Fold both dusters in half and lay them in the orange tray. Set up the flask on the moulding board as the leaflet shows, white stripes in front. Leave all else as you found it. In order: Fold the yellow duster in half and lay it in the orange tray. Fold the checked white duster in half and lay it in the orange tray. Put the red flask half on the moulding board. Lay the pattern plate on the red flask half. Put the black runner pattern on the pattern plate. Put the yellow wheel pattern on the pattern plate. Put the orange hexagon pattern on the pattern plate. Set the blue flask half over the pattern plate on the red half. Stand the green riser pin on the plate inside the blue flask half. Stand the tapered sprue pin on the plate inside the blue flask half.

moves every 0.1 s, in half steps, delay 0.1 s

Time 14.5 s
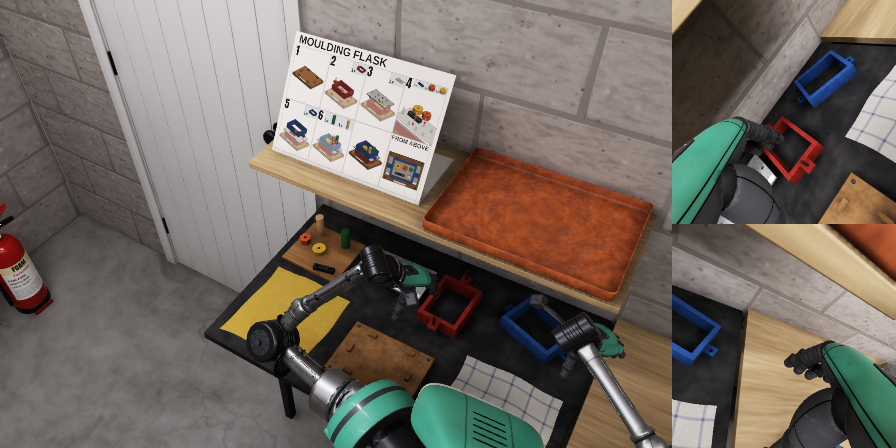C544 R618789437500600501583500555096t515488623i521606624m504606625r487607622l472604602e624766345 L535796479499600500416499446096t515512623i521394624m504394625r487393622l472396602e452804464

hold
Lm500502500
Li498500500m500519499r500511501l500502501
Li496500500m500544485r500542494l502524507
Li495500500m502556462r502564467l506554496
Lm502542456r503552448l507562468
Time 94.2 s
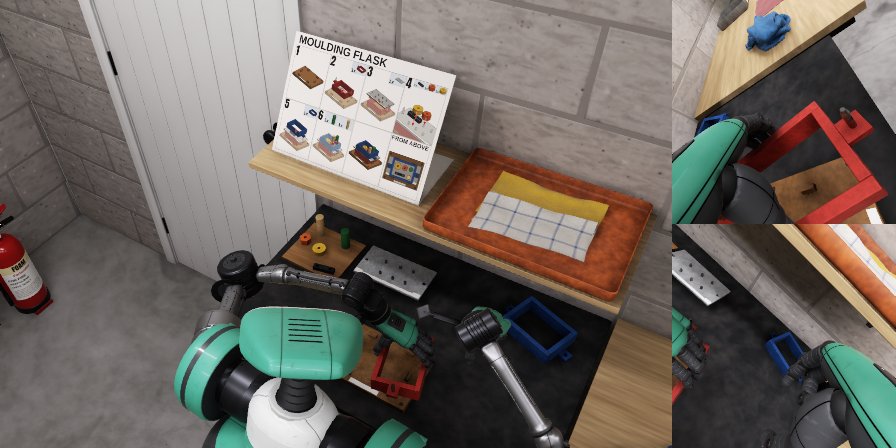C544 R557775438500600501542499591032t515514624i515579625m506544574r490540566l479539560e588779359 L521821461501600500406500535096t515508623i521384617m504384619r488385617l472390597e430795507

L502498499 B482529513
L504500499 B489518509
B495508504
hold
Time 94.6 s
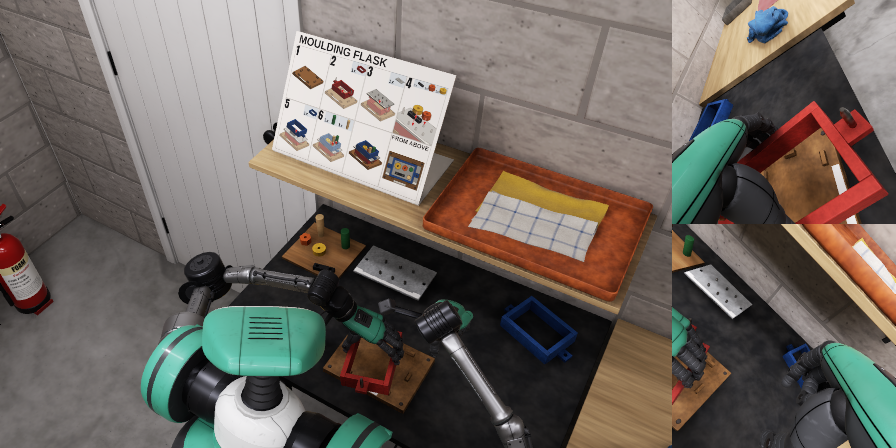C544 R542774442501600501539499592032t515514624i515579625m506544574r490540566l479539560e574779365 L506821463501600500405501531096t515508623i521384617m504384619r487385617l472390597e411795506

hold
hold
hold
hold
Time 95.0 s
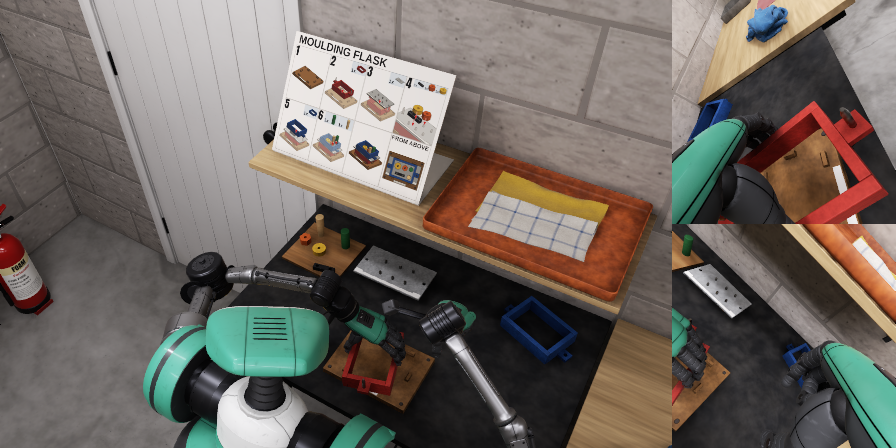C544 R544775442500600501539499592032t515514624i515579625m506544574r490540566l479539560e574779365 L507821463500600500405500531096t515508623i521384617m504384619r487385617l472390597e411795506

hold
hold
L504500501500490500500
L505504505500480500500
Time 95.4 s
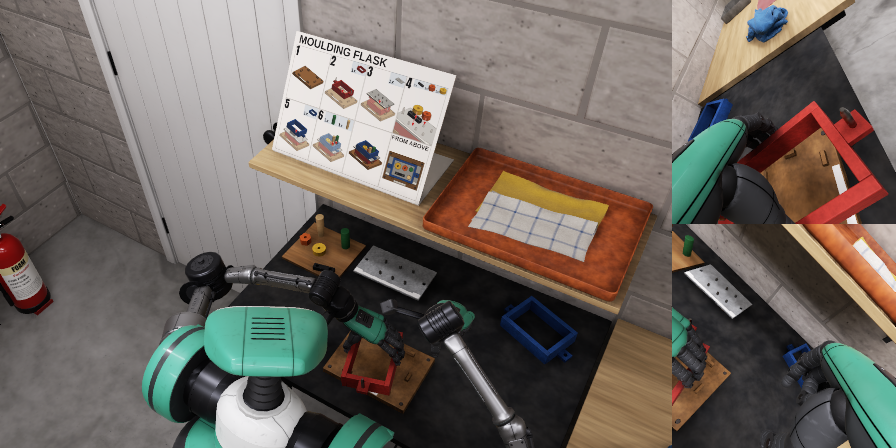C544 R543775442500600501539499592032t515514624i515579625m506544574r490540566l479539560e574779365 L507821464500600500404500529096t515508623i521384617m504384619r487385617l472390597e411795506

L507504510500470500500
L510504515500462500500
L512504516500460500500
L512504516500460500500
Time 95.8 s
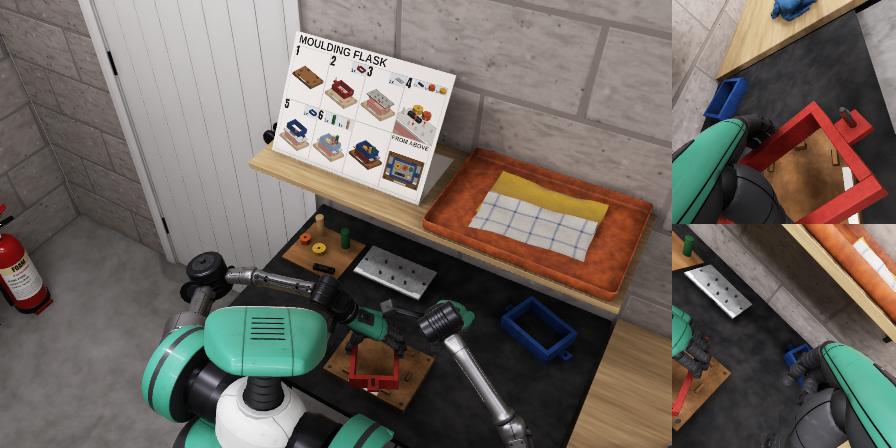C544 R543775442500600501539499592032t515514624i515579625m506544574r490540566l479539560e574779365 L509823466500600500400500505096t515508623i521384617m504384619r487385617l472390597e412795506

L512504516500460500500
L510506515500458500500
L508510515500458500500
L507514512501460498500
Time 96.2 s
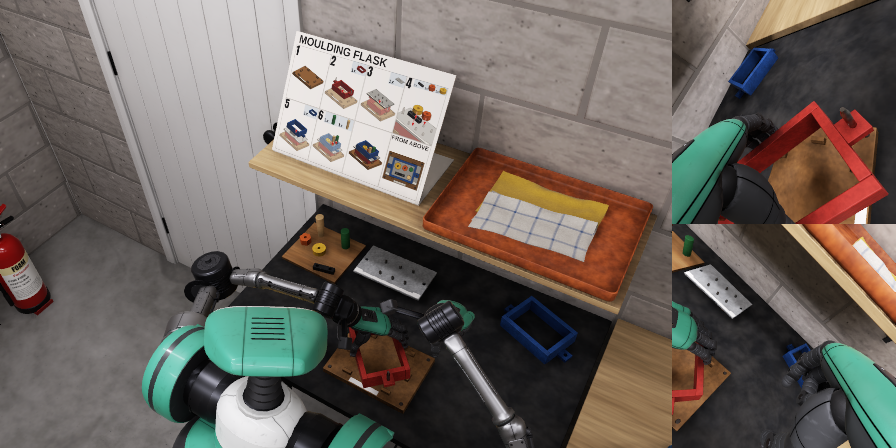C544 R543775442500600501539499592032t515514624i515579625m506544574r490540566l479539560e574779365 L511824469500600500402500480096t515508623i521384617m504384619r487385617l472390597e414795506

L506516510500460500500
L506518508500460500500e526498497
L505518505500460500500
L503520505500460500500
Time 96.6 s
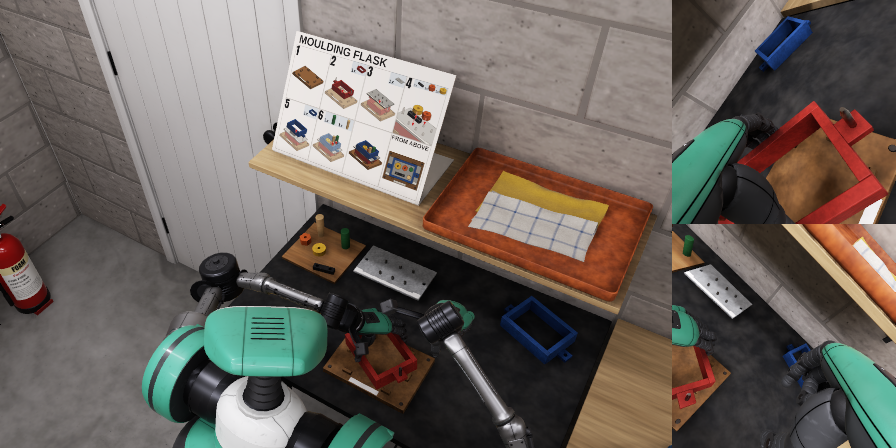C544 R543775442500600501539499592032t515514624i515579625m506544574r490540566l479539560e574779365 L513828471500600499411500454096t515508623i521384617m504384619r487385617l472390597e419795505

L501520502500458500500
L501520502500458500500
L502520501502460501500
L500520500502462501500
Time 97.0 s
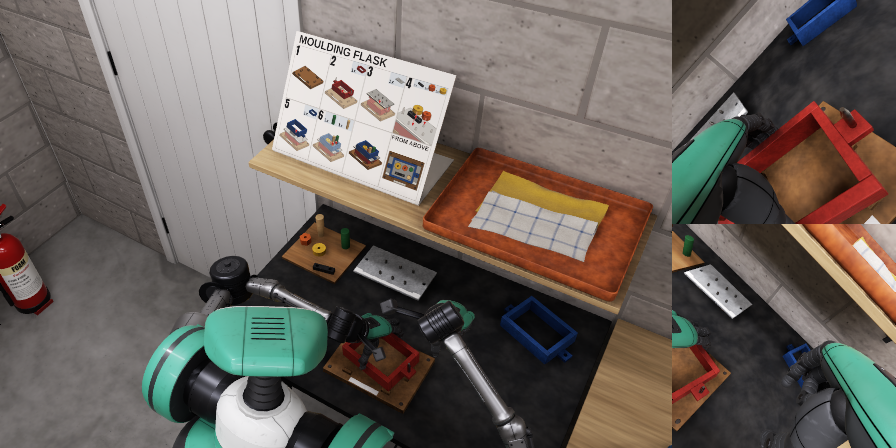C544 R543775442500600501539499592032t515514624i515579625m506544574r490540566l479539560e574779365 L513833472500600499431500428096t515508623i521384617m504384619r487385617l472390597e426798504

L501516498500468500500
L500512500500476500500
L500506500500486500500
hold
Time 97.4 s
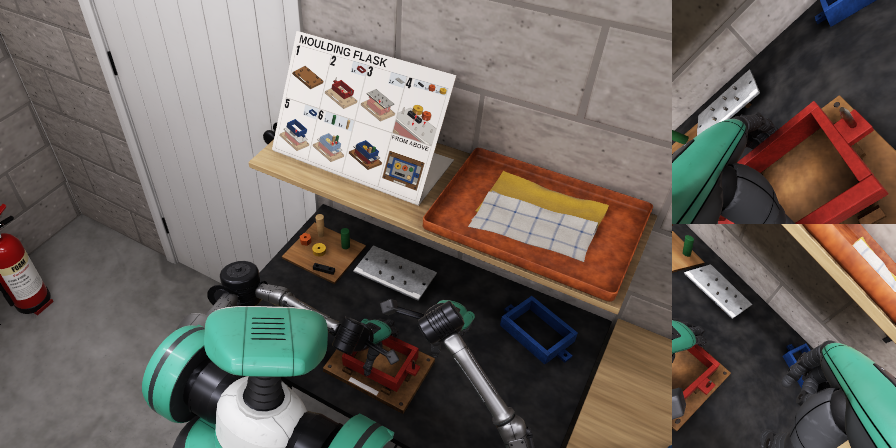C544 R543775442500600501539499592032t515514624i515579625m506544574r490540566l479539560e574779365 L513835472500600500444500417096t515508623i521384617m504384619r487385617l472390597e430799502

hold
L498494501499502502500
L498492501499504504500
L497492503498504506500
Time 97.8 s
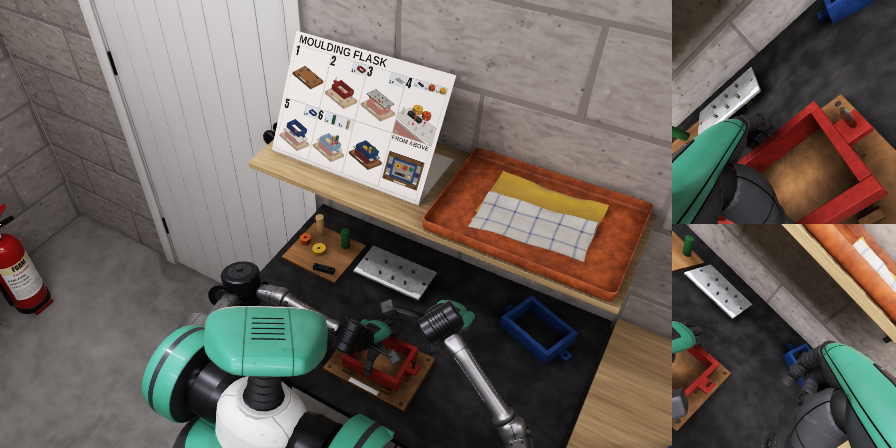C544 R543775442500600501539499592032t515514624i515579625m506544574r490540566l479539560e574779365 L513835472499600499444499417096t515508623i521384617m504384619r487385617l472390597e431799502

L498496501e499490502
L498504501499502502500t499477503i500511505r500505502
L498512499
L498516499
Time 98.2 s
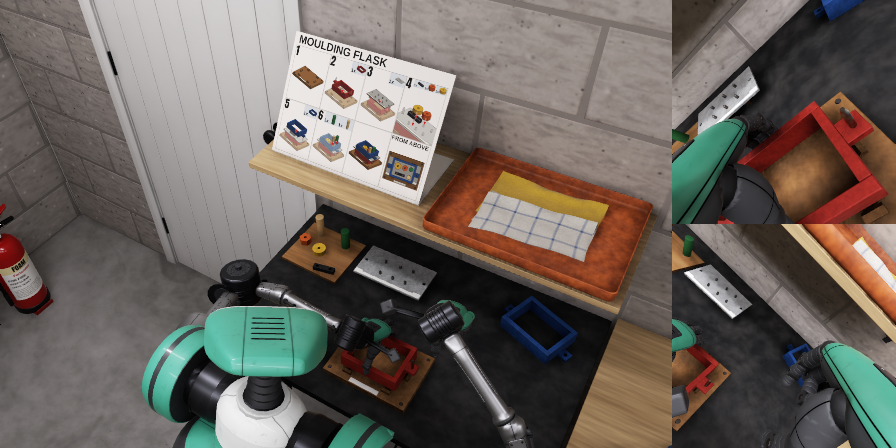C544 R543775442500600501539499592032t515514624i515579625m506544574r490540566l479539560e574779365 L512835473497600498443497418096t515508623i521384617m504384619r487385617l472390597e431798502

L500516500
L500510500
hold
hold
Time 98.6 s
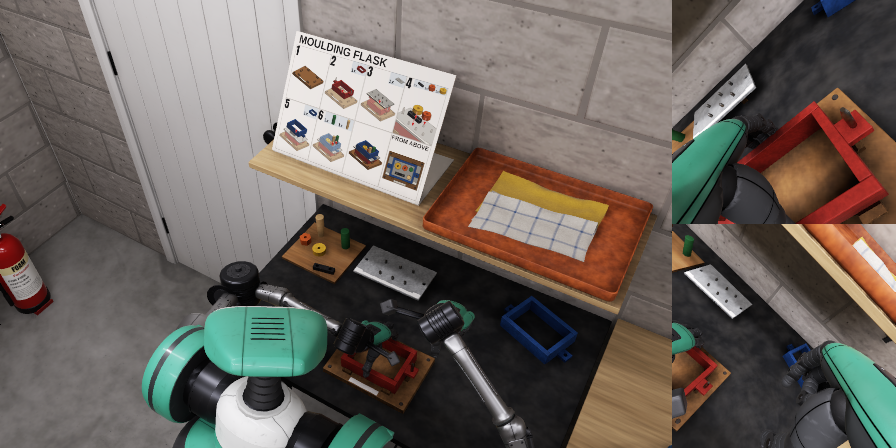C544 R543775442500600501539499592032t515514624i515579625m506544574r490540566l479539560e574779365 L512838473497600499443497418096t515508623i521384617m504385619r487385617l472390597e430800502

hold
Lt499488502i500506502m500504501r500502501
Lt501500500i500500501m500500501r500500501
Lt500501499i500499499m500499499r500499499l500499499
Lt500501499i500498498m500498498r500498498l500498498
Lt499502499i500498498m500498498r500498498l500497498
Li500497498m500497498r500497498l500497498
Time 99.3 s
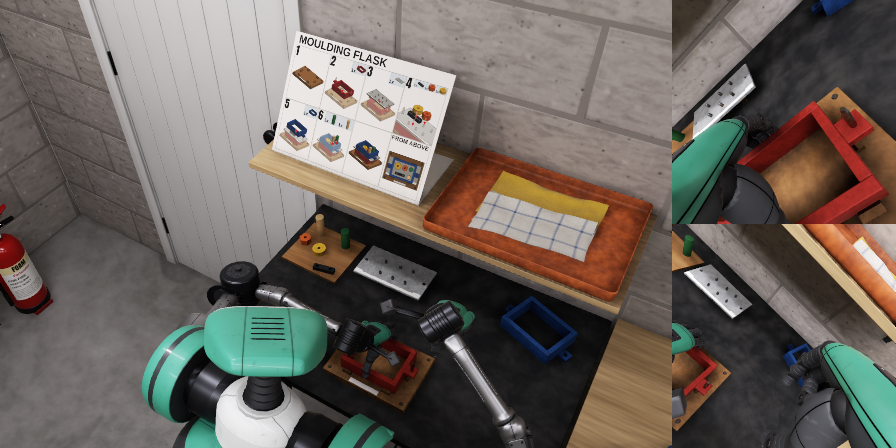C544 R543775442500600501539499592032t515514624i515579625m506544574r490540566l479539560e574779365 L512838473497600499443497418096t515511622i521382616m504382618r487383615l472388596e430800502

Lt501513493i500491493m500491494r500491493l499491492
Lt501519489i500490492m500490492r500489491l499491492
Lt499517490m500492494l498492492
Lt499511492i500498498
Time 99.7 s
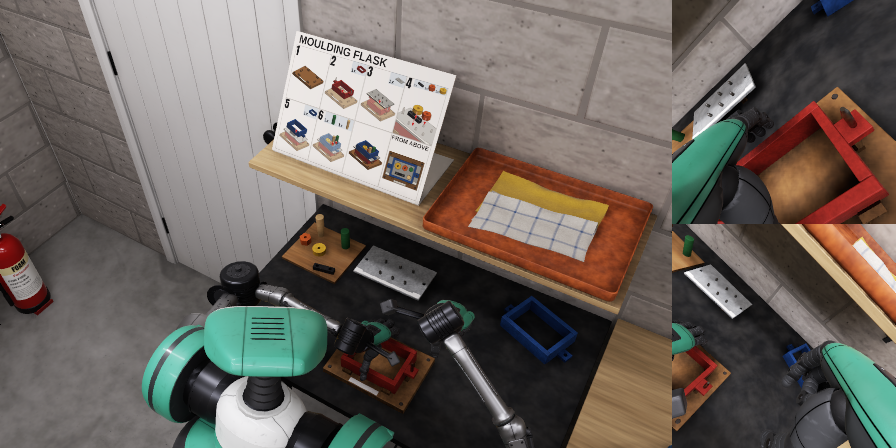C544 R543775442500600501539499592032t515514624i515579625m506544574r490540566l479539560e574779365 L512838473497600498443497418096t516527615i521373609m504374611r487374608l471379588e430800502

Lt499505496i500500501
Lt500503497l500499499
hold
L500498500
L500494500
L500490500
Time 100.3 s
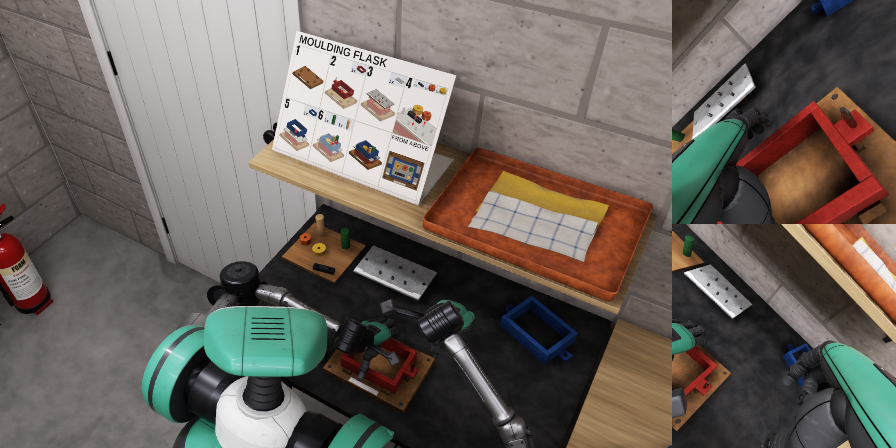C544 R543775442500600501539499592032t515514624i515579625m506544574r490540566l479539560e574779365 L512838473497600498443497418096t515534608i521372609m504372610r487371606l470377585e430800502

L498484499
L499476498
L501476498
L500486500
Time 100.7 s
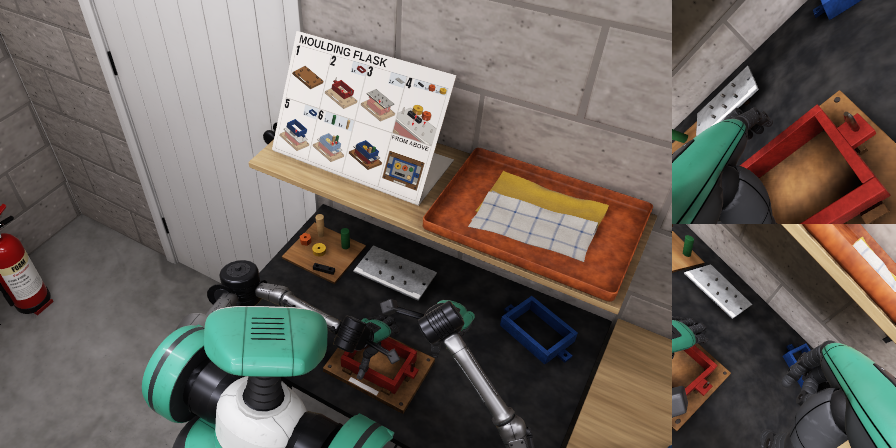C544 R543775442500600501539499592032t515514624i515579625m506544574r490540566l479539560e574779365 L512834472497600499443497418096t515534608i521372609m504372610r487371606l470377585e431798502

hold
hold
hold
L504494522t500498502i500505503m500503502r500502502l501503503
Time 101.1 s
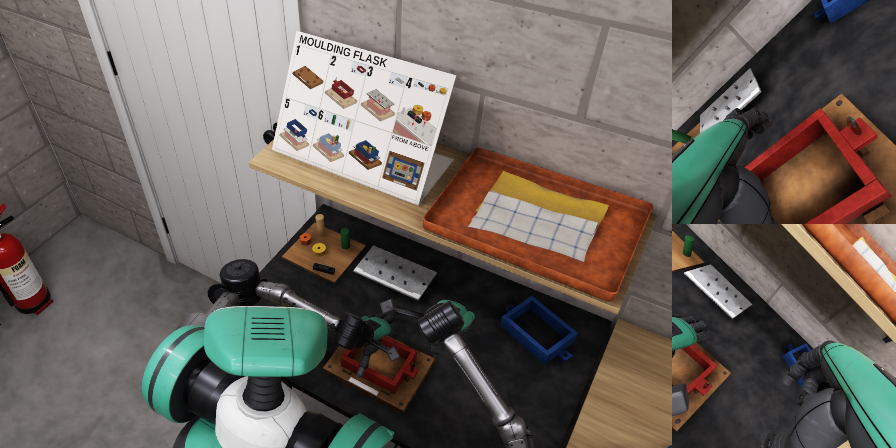C544 R543775442500600501539499592032t515514624i515579625m506544574r490540566l479539560e574779365 L512833473497600498443497418096t515534608i521372609m504372610r487371606l470376585e431798502

L509490548t500496504i500507505m500505504r500504504l501505505
L516490577501498498500t500496504m500505504r500504504e474486511
L519496597t500496503i500503503m500505504r500505504e470486510
L521500605t500497502l501501502e473492509
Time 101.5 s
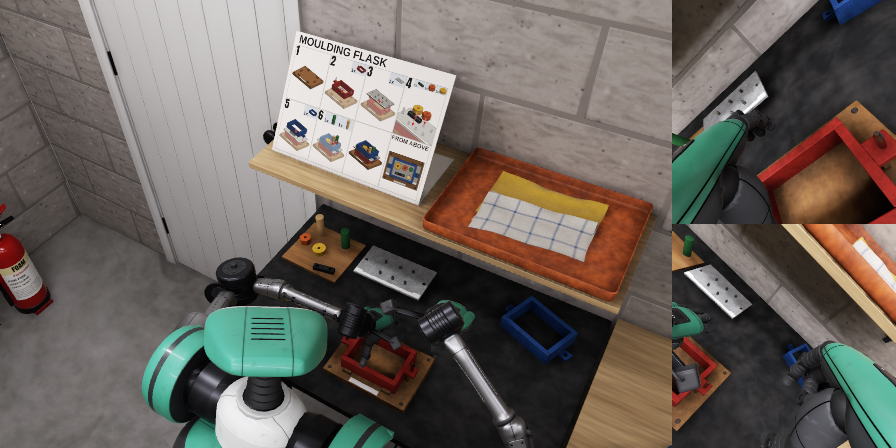C544 R543775442500600501539499592032t515514624i515579625m506544574r490540566l479539560e574779365 L515832483497600499443497418096t515531612i521378614m504376614r487375610l471381590e426796504

L520504607501498498500e478496506
L521508605i500502501e486498504
L522506608t500495503i500505502m500502501e491496502
L522508608t500499501i500501500m500499500
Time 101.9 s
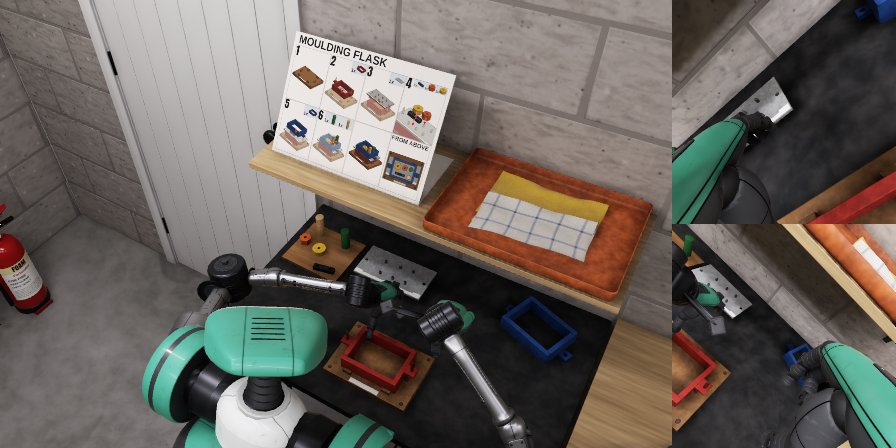C544 R543775442500600501539499592032t515514624i515579625m506544574r490540566l479539560e574779365 L519833502498600498444497417096t515528613i521379615m504379616r487378612l472382591e423795505

L520508607502498499500t500497502i500503501m500502500
L521512605t500502499i500497499m500499500
L523512604
L521516603
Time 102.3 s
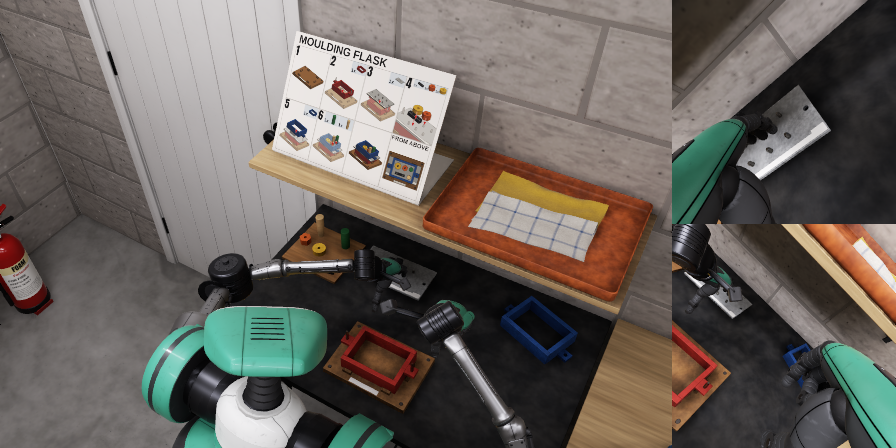C544 R543775442500600501539499592032t515514624i515579625m506544574r490540566l479539560e574779365 L524835526498600499445498417096t515526615i521381615m504379616r487378612l472382591e426795504

L520516599501498496500e531494492
L516514583
L512508561503498497500
L508504531
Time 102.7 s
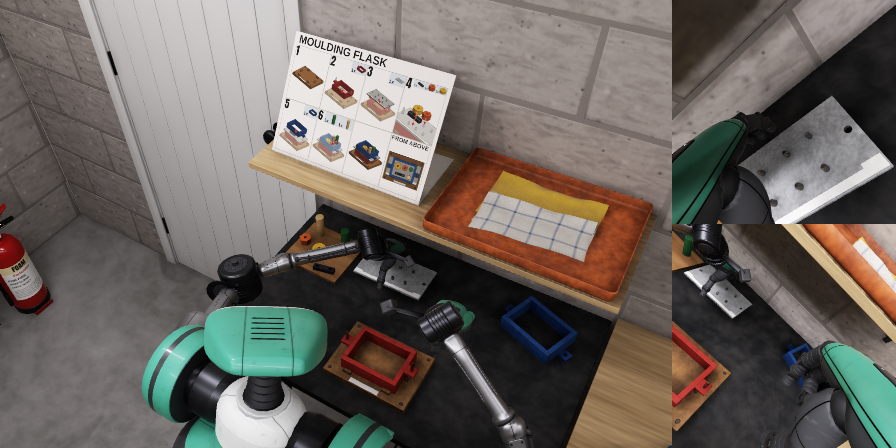C544 R543775442500600501539499592032t515514624i515579625m506544574r490540566l479539560e574779365 L527838545499600498445498416096t515527614i521379615m504379616r487378612l472382591e432794502

hold
hold
hold
hold
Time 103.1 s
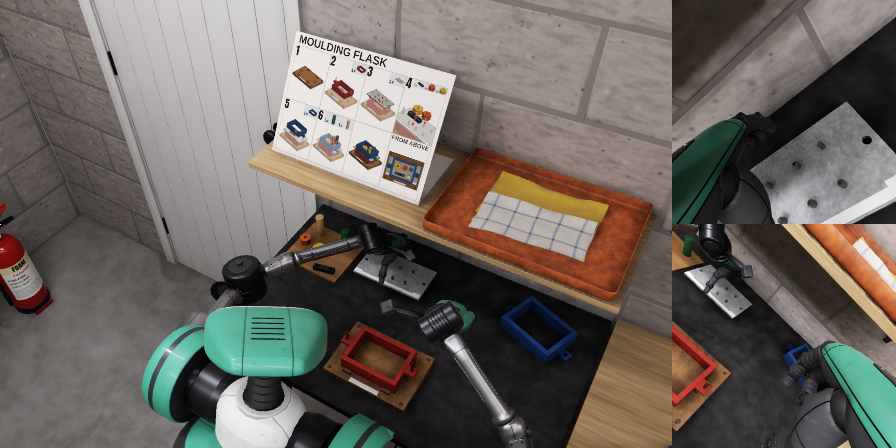C544 R543775442500600501539499592032t515514624i515579625m506544574r490540566l479539560e574779365 L528838548500600499446499416096t515527614i521379615m504379616r487378612l472382591e433794502

L502518499
L502534499
L502542499
L500536500
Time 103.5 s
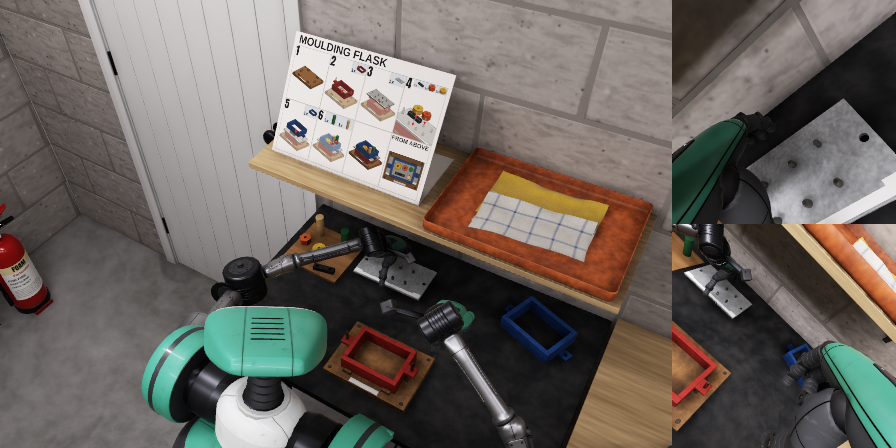C544 R543775442500600501539499592032t515514624i515579625m506544574r490540566l479539560e574779365 L529841547500600499446499416096t515527614i521379615m504379616r487378612l472382591e433796501

L501524498
hold
hold
hold
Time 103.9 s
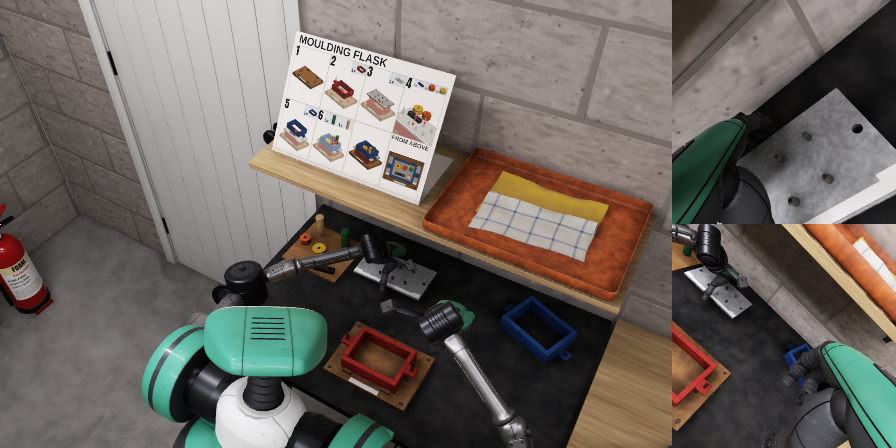C544 R543775442500600501539499592032t515514624i515579625m506544574r490540566l479539560e574779365 L529847547500600500446500416096t515527614i521379615m504379616r487378612l472382591e434798501

Lt500496503i500507504m500506504r500505504l500505504
Lt500489507i500512508m500512508r500511508l500510508
Lt500489507i500512508m500513508r500512508l500510508
Lt500491505i500511506m500512505r500513506l500510507
Lt501499501i500499499m500506503r500507503l500505504
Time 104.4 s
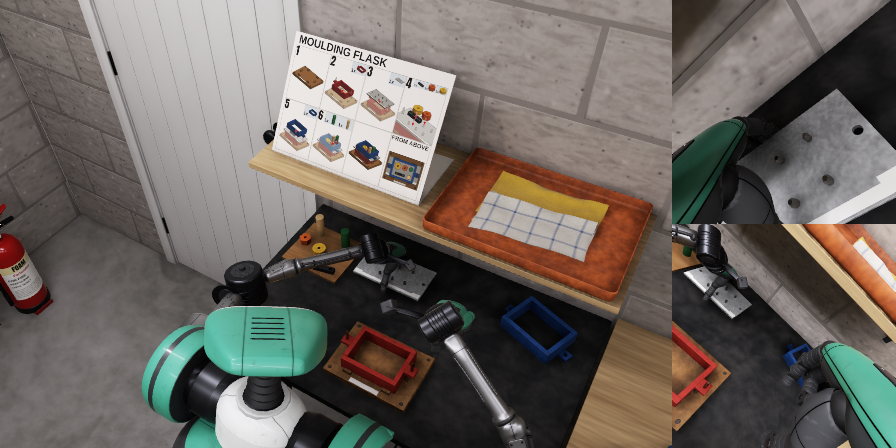C544 R543775442500600501539499592032t515514624i515579625m506544574r490540566l479539560e574779365 L529846547500600500446500416096t514520620i521387621m504390624r487389620l472392599e434798501

L498502499498502499500t501492503i500507503m500500499r500502500l500505503
Lt500481506i500509503m500500499r500499500l500503502
L500500500t499474507i500514505m500502500r500501500
Lt499474506i500515505m500504501r500501500
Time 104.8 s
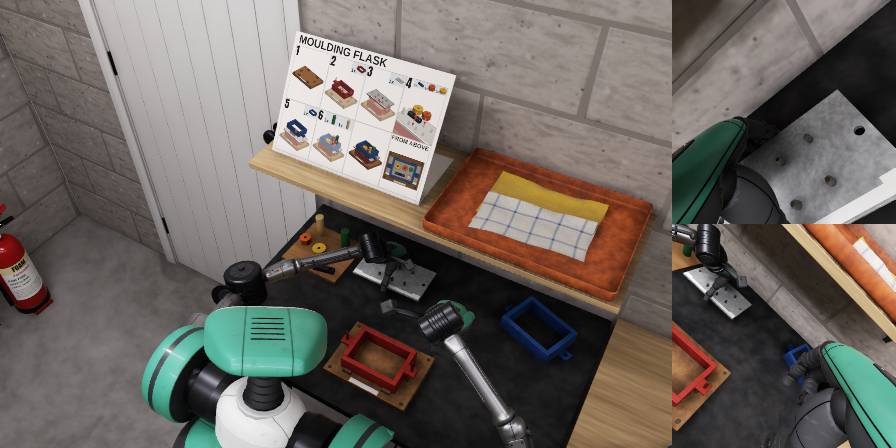C544 R543775442500600501539499592032t515514624i515579625m506544574r490540566l479539560e574779365 L529846547500600499445499416096t516519620i521388622m504392624r487391620l472397603e433798501

Lt499476506m500505501r500503501
hold
hold
L499484498
L498466491
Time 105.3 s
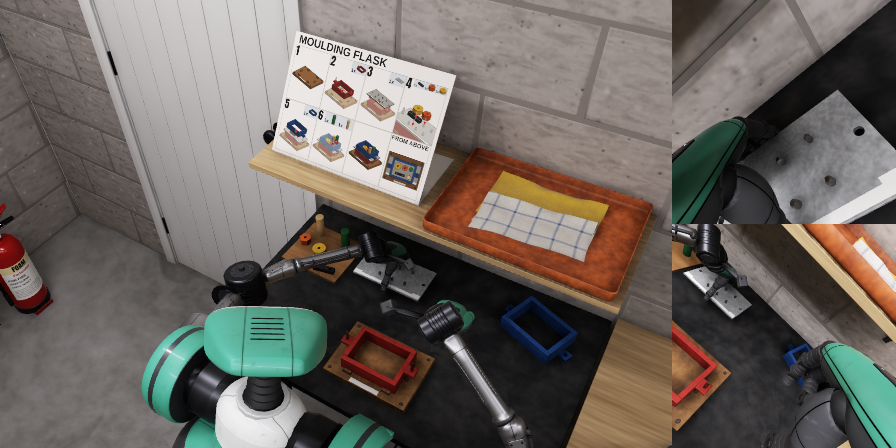C544 R543775442500600501539499592032t515514624i515579625m506544574r490540566l479539560e574779365 L529846547500600499445499416096t515517621i521388622m504393624r487391620l472398604e433798501

L493448467
L487444436t501479505e467480514
L481450412t501492501i500505501m500504501r500504501l500499499e461484514
L478460400t501515497i500494499m500499501r500502500e466488511
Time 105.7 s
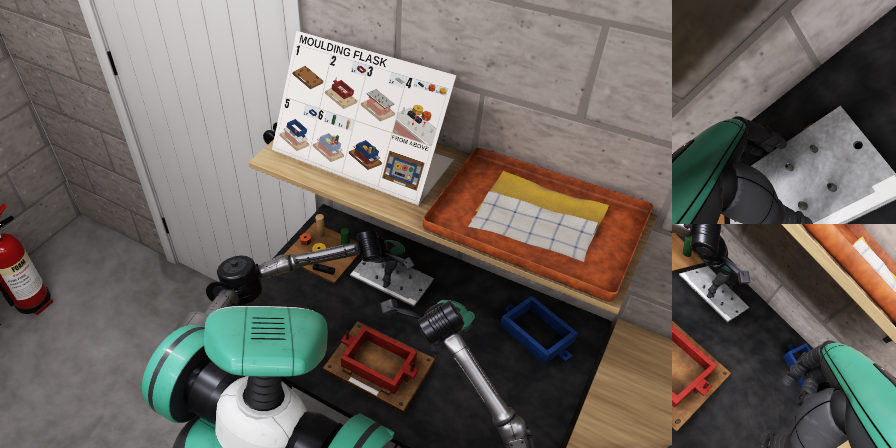C544 R543775442500600501539499592032t515514624i515579625m506544574r490540566l479539560e574779365 L527837539500600499445499416080t515495627i521403626m504397625r487393621l472398604e430796503

L478468399500500500500m500498500r500501500e473494509
L486480432t500515497l500501501
hold
Li500499500
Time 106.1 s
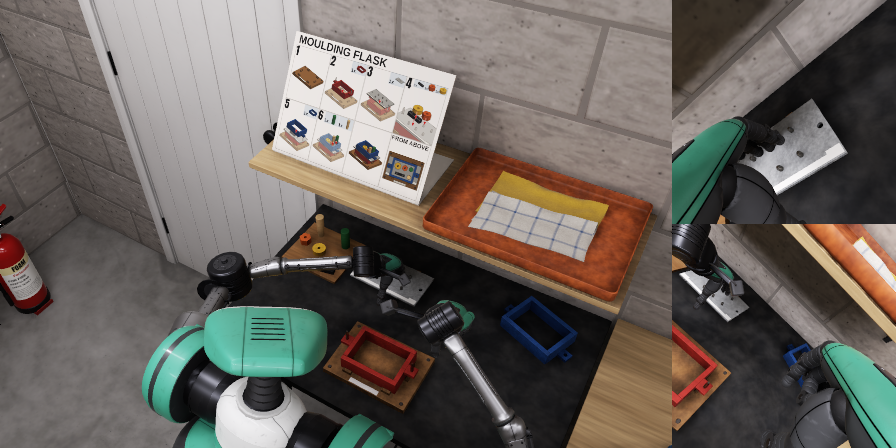C544 R543775442500600501539499592032t515514624i515579625m506544574r490540566l479539560e574779365 L523832523501600500445500416096t515510624i521397625m504396625r487395621l472397603e424794505

L500500500500500500500l500499499
L502504515t500506497i500494497m500494498r500494498l500494496
L504508537500502500500t500512494i500489494m500489495r500489495l501492495
L509514565t500515492i500485491m500486492r500484491l500487491
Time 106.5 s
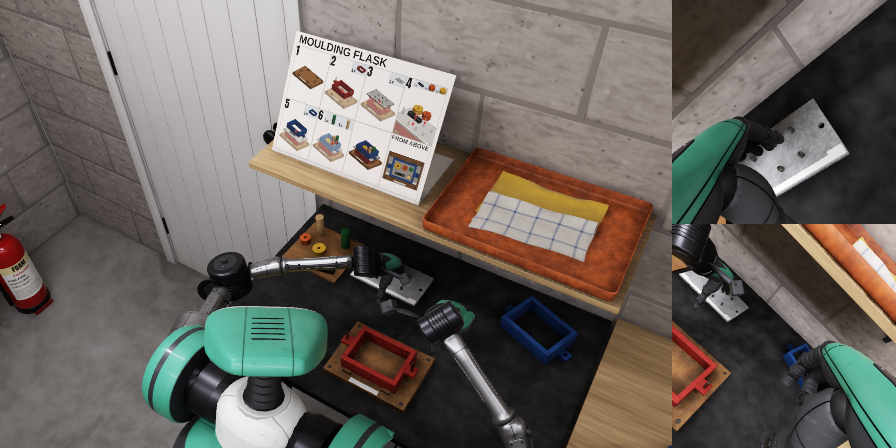C544 R543775442500600501539499592032t515514624i515579625m506544574r490540566l479539560e574779365 L524832526501600500445500416096t515515621i521393624m504390623r487390620l473396602e424794505

L510518584500504500500t499512493i500485492m500488493
L507522581i500489492
L504524561500502500500t500503498i500497497m500497498l499495496
L501518534l499496496
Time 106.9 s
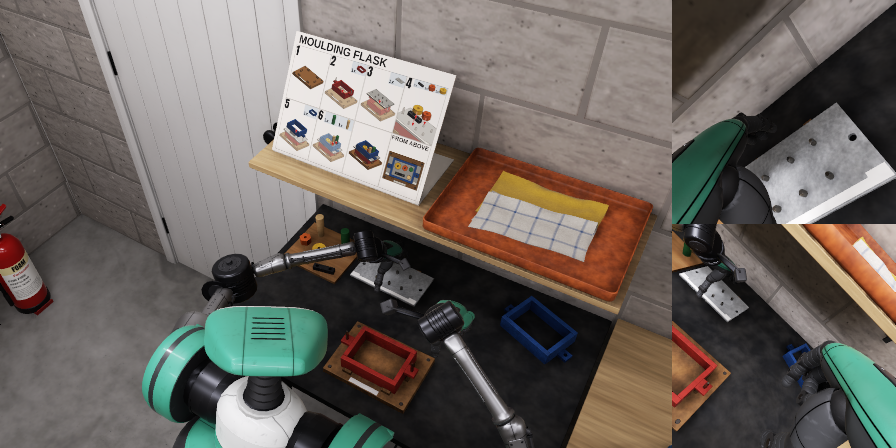C544 R543775442500600501539499592032t515514624i515579625m506544574r490540566l479539560e574779365 L525837541500600499443499418096t515527615i521378615m504379616r487378612l472385594e427795504

Li500501500
hold
L500500500
hold
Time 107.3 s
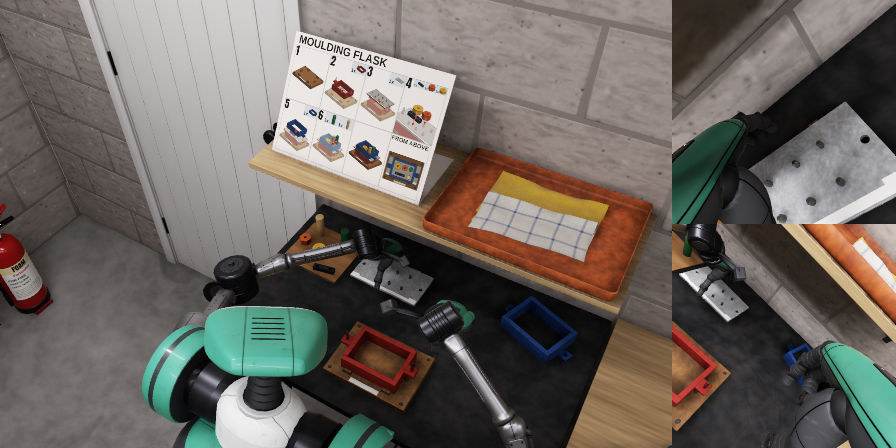C544 R543775442500600501539499592032t515514624i515579625m506544574r490540566l479539560e574779365 L525838542500600499443499418096t515527615i521379615m504379616r487378612l472384594e428796503

hold
L501516498
L501534498500502500500
L501544498
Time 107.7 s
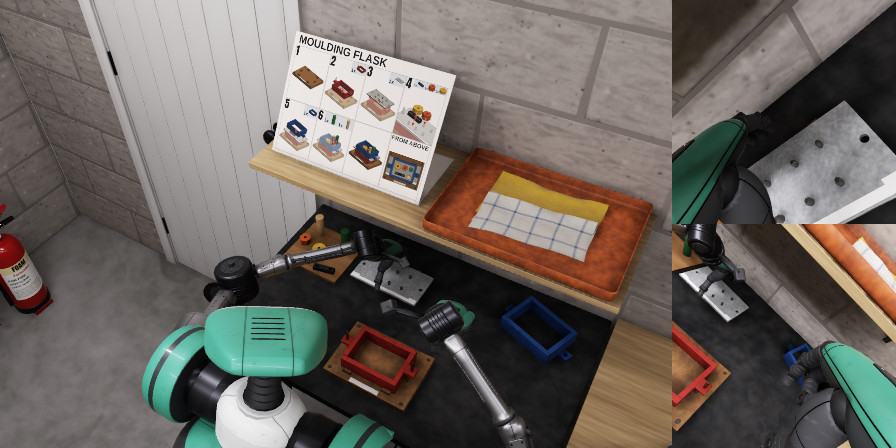C544 R543775442500600501539499592032t515514624i515579625m506544574r490540566l479539560e574779365 L525841542500600499443499418096t515527615i521379615m504379616r487378612l472384594e428797503

L502538501e501510498
L501524498
hold
hold
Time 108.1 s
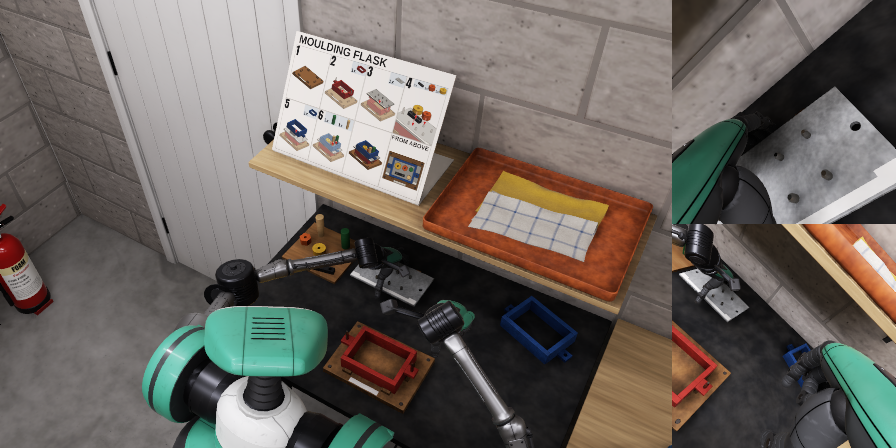C544 R543775442500600501539499592032t515514624i515579625m506544574r490540566l479539560e574779365 L526847542500600499443499418096t515527615i521379615m504379616r487378612l472384594e428799503

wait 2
Lt500495503i500506504m500506504r500506504l500505504
Lt500488507i500512508m500511508r500511508l500510508
Lt500488507i500512508m500512508r500512508l500511508
Li500503502m500512506r500512506
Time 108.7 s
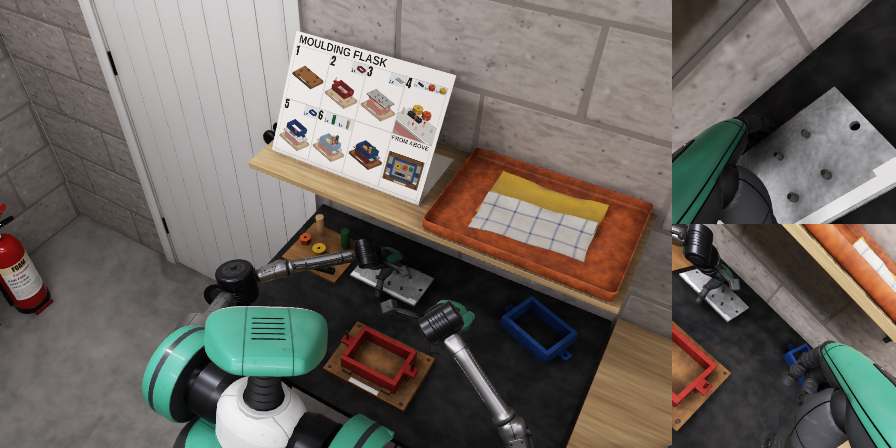C544 R543775442500600501539499592032t515514624i515579625m506544574r490540566l479539560e574779365 L526847542500600499443499418096t515523617i521384618m504384620r487383616l473390599e428799503

Lt500501500i500496497m500506503r500507503
Lt500496501i500507503m500501500r500501500l500502501
Lt499479506i500514505m500501499r500501500
Lt500469507i500518506m500503500r500501500
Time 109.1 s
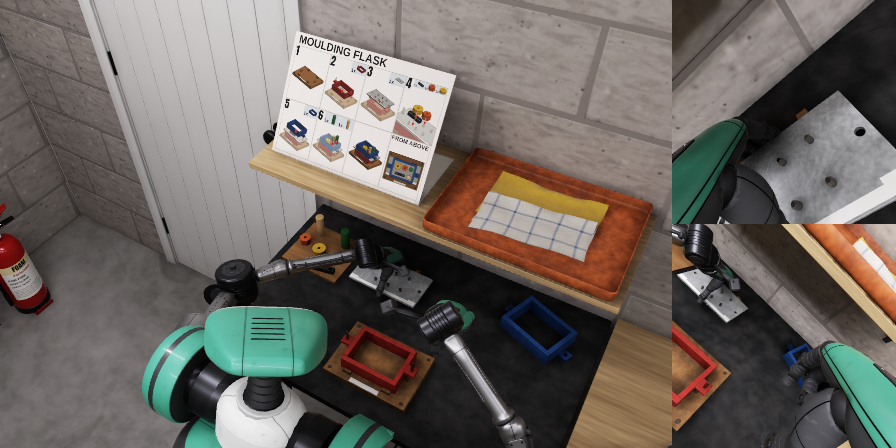C544 R543775442500600501539499592032t515514624i515579625m506544574r490540566l479539560e574779365 L526846542500600499443500418096t515520620i521387621m504393625r487392621l473397603e428799503

Lt500468507m500506501r500503501
hold
hold
L500498500
L500492500
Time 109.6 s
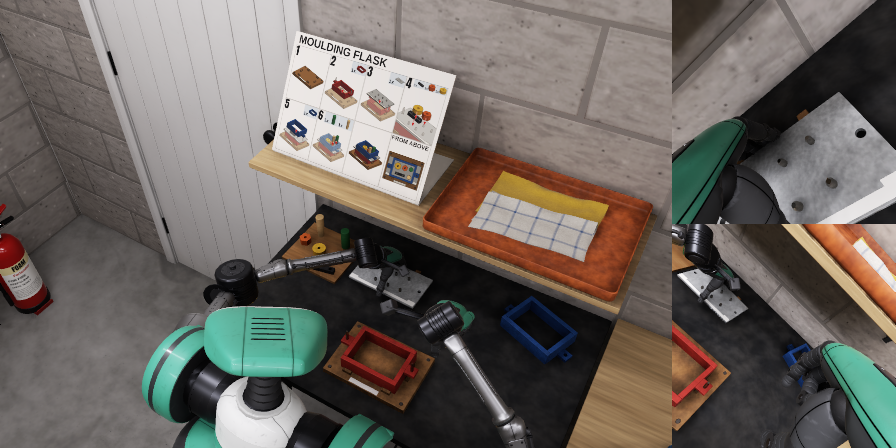C544 R543775442500600501539499592032t515514624i515579625m506544574r490540566l479539560e574779365 L526846542501600499443500418096t515518621i521389622m504394625r487392621l473398603e428799503

L500486500
L500482500
L498488499r500503501
Lt502483502i500510502m500506501r500503501l500504502
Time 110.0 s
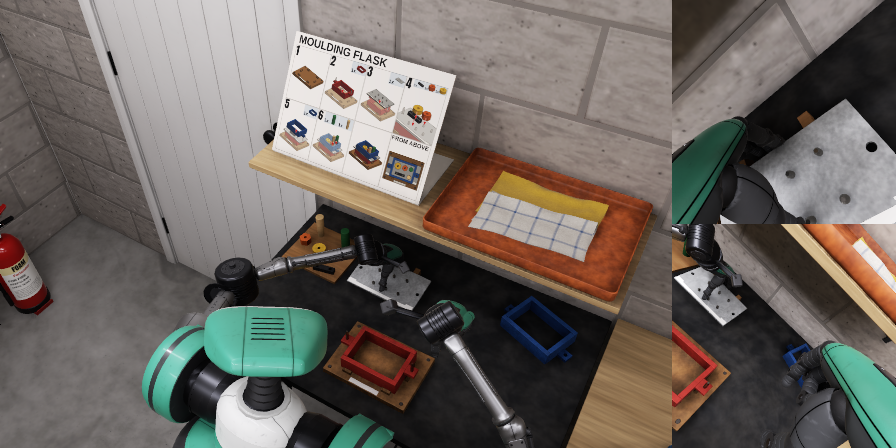C544 R543774442500600501539499592032t515514624i515579625m506544574r490540566l479539560e574779365 L526843542500600499443499418081t514496626i521404627m504398625r487394622l473398603e428798503

L500502500t501498500i500502500m500504500l500505503
Lt501507499i500497499m500501500r501500500
Lt500509499i500494498r500499500
Lt507503498i500505501m500492500r500497499l499494496
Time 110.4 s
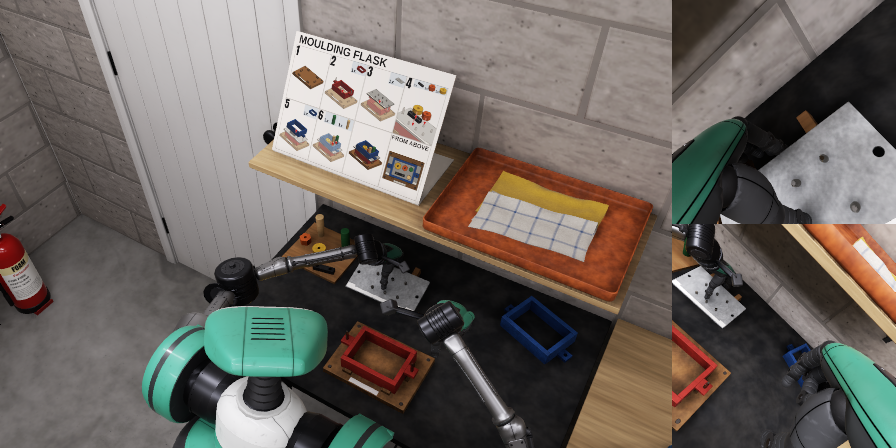C544 R543775442500600501539499592032t515514624i515579625m506544574r490540566l479539560e574779365 L526843542500600499443499418075t515496626i521409628m504401626r488396622l473403606e428798503

Lt505499498i500495499l500494497
Lt503497498i500491498
Lt500496499i500491498r500499500l499496498
Lt499497500i500492498
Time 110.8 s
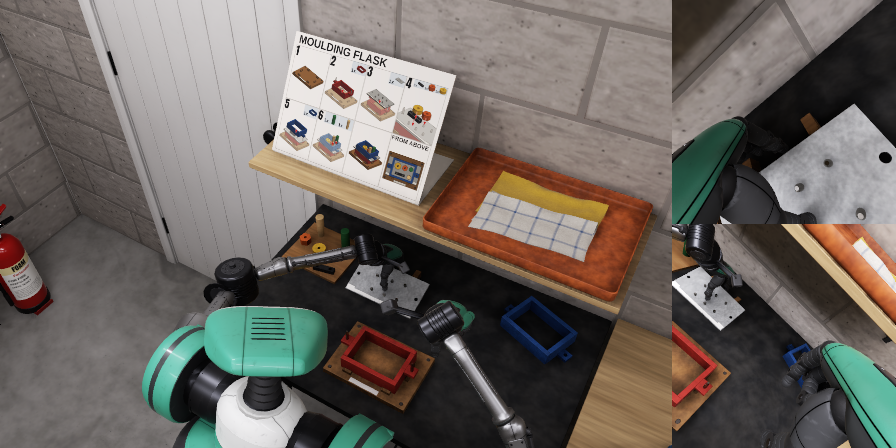C544 R543775442500600501539499592032t515514624i515579625m506544574r490540566l479539560e574779365 L526843542500600499443499418079t520494624i521406627m504394626r487393621l472397603e428798503

Li500493498
Li500494498
Li500494498
Li500494499
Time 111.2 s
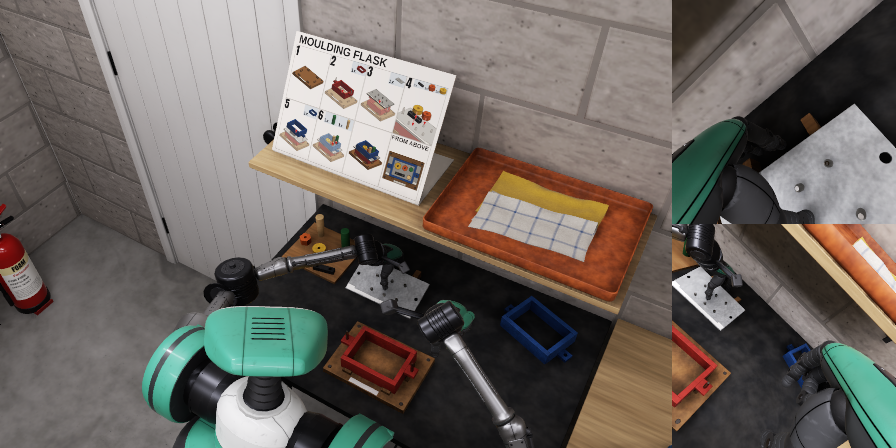C544 R543775442500600501539499592032t515514624i515579625m506544574r490540566l479539560e574779365 L526843542500600499443499418078t519491625i520403627m504394626r487393622l472396602e428798503

hold
Li501493498
Li500496499
Li500498500
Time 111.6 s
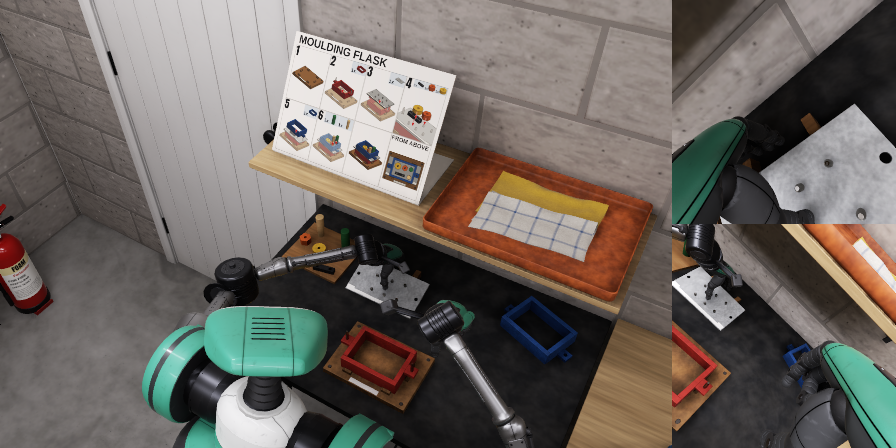C544 R543775442500600501539499592032t515514624i515579625m506544574r490540566l479539560e574779365 L526843542500600499443499418082t519491625i521395624m504394626r487393622l472396602e428798503

Li500499500
L506498502
L511496505
L515496506
L514496508
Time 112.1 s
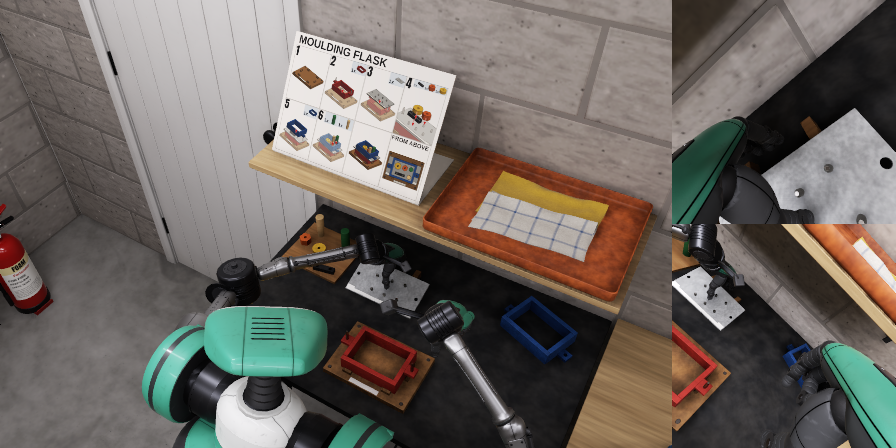C544 R543775442500600501539499592032t515514624i515579625m506544574r490540566l479539560e574779365 L527843543500600499443499418081t519491625i521396625m504394626r487393622l472396602e430797503

L512494510
L509494513
L507494512
L507496512t500501500
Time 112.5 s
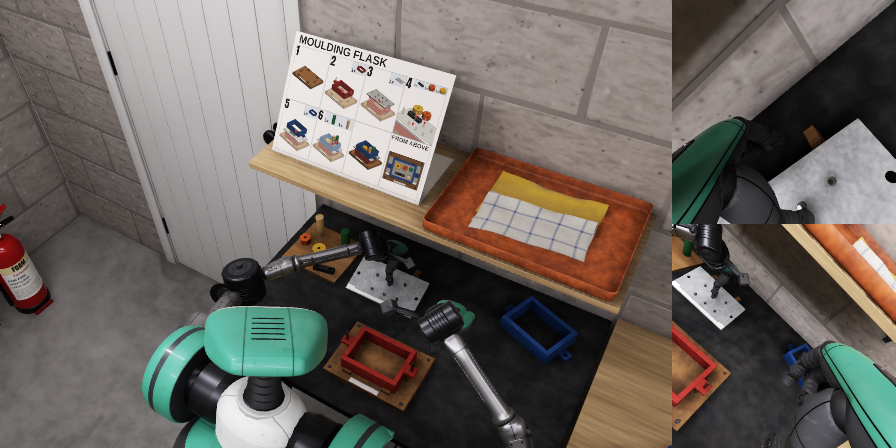C544 R543775442500600501539499592032t515514624i515579625m506544574r490540566l479539560e574779365 L529842545500600499443499418082t519492625i521396625m504394626r487393622l472396602e432797502

L509496513
L510498515t501499501
L510498515t501497501
L510500517t501495501
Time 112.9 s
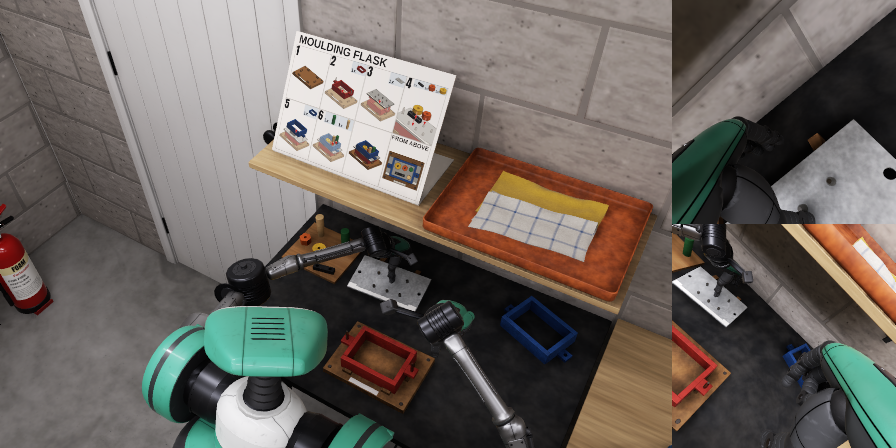C544 R543775442500600501539499592032t515514624i515579625m506544574r490540566l479539560e574779365 L532841548500600499443499418083t519493625i521396625m504394626r487393622l472396602e436796500

L510500517t500497501
L510500515500500500500t499500500
L510500517t498503500
L512500518t498506499
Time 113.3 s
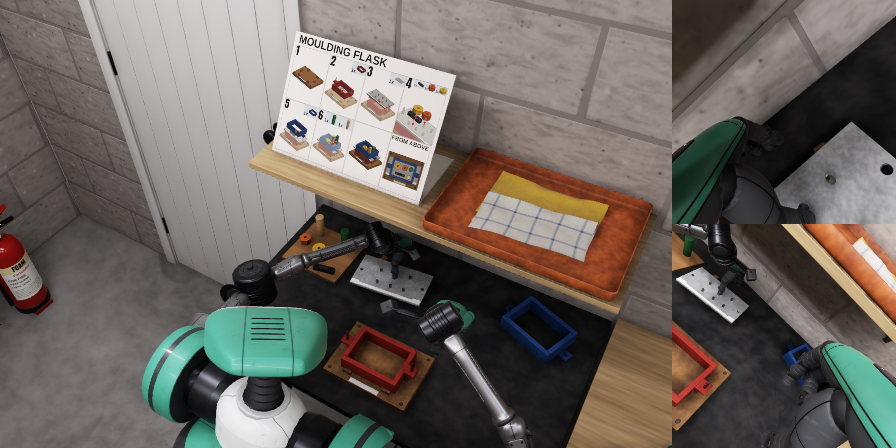C544 R543775442500600501539499592032t515514624i515579625m506544574r490540566l479539560e574779365 L534841551500600498443499418083t519493626i521396625m504394626r487393622l472396602e441795499

L512500518t498506499
L510500515t499505498
Lt500499499
L501498504t502494499
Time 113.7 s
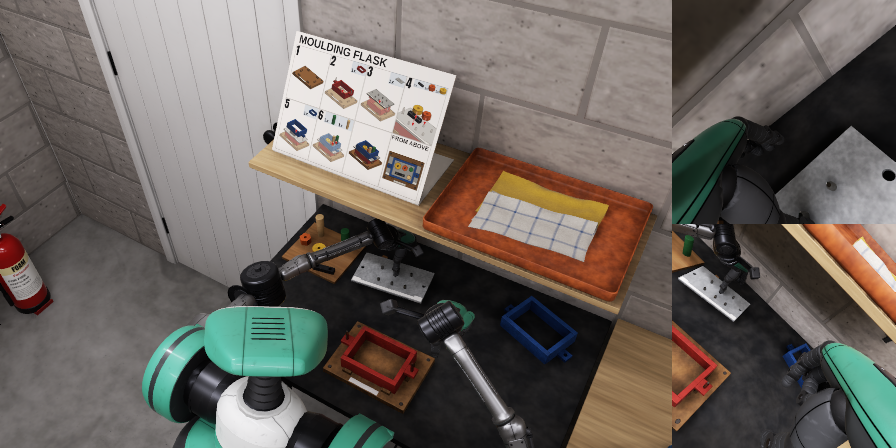C544 R543775442500600501539499592032t515514624i515579625m506544574r490540566l479539560e574779365 L536841554500600499443499418089t518499624i521396625m504394626r487393622l472396602e445794496

L500498500t502491500
Lt503488500
Lt501493500
L500500500t501494500
